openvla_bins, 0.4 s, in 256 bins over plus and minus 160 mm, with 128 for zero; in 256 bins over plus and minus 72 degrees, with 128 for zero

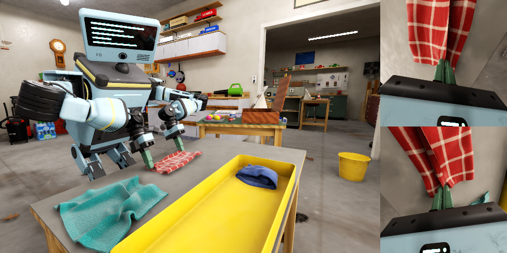R -162 159 732, 38 92 -10, 71 -36 -60, 2. L -46 118 936, 38 92 -11, -71 36 60, 2. Base. Camera 302, -2 -98 -18

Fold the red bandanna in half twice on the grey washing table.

127 126 129 130 127 131 32 126 125 129 130 127 131 32 128 128 128
